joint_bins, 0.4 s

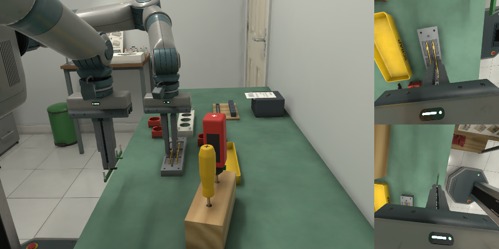R joints 118 38 -126 130 -84 63 -6, 466 -192 97, 1 0 -100, -100 1 -1, 4. L joints 98 14 -112 96 96 -70 168, 588 7 34, 0 0 -100, -100 1 0, 10. Torso joints 645. Base. Camera 697 -825 443, -6 93 -37, 100 5 -4

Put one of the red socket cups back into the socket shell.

127 125 129 125 129 128 128 0 144 147 130 149 136 122 127 20 128 128 128 128
